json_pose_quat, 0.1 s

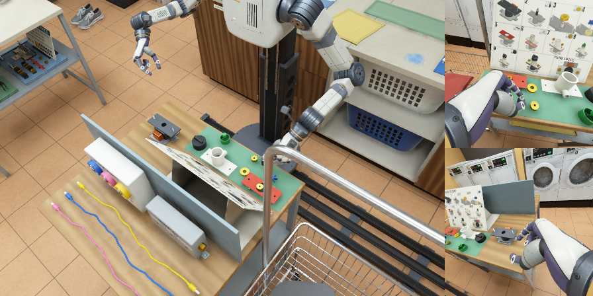R 433 -270 187, 0 74 -67, 100 0 0, 21, tips 15 22 124, 15 72 125, 6 43 75, -10 40 67, -21 39 60. L 439 330 59, 27 -61 -74, -91 -41 1, 2, tips 15 -34 124, 16 -58 125, 6 -44 68, -10 -40 61, -21 -40 55. Base. Camera 1074 786 1146, -41 -45 -79, -65 75 -8
{"right": {"position": [0.433, -0.270, 0.187], "rotation": [0.286, -0.646, -0.646, -0.289], "gripper": 0.021, "thumb": [0.015, 0.022, 0.124], "index": [0.015, 0.072, 0.125], "middle": [0.006, 0.043, 0.075], "ring": [-0.010, 0.040, 0.067], "little": [-0.021, 0.039, 0.060]}, "left": {"position": [0.439, 0.330, 0.059], "rotation": [0.197, 0.785, -0.505, 0.299], "gripper": 0.002, "thumb": [0.015, -0.034, 0.124], "index": [0.016, -0.058, 0.125], "middle": [0.006, -0.044, 0.068], "ring": [-0.010, -0.040, 0.061], "little": [-0.021, -0.040, 0.055]}, "base": [0.000, 0.000, 0.000]}

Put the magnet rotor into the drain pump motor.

{"right": {"gripper": 0.022, "thumb": [0.015, 0.021, 0.124], "index": [0.015, 0.073, 0.125], "middle": [0.006, 0.044, 0.074], "ring": [-0.010, 0.040, 0.066]}, "left": {"position": [0.442, 0.319, 0.105], "rotation": [0.200, 0.779, -0.511, 0.302], "gripper": 0.000, "thumb": [0.016, -0.045, 0.121], "index": [0.018, -0.047, 0.121], "middle": [0.006, -0.044, 0.066], "ring": [-0.010, -0.041, 0.058], "little": [-0.021, -0.040, 0.054]}}
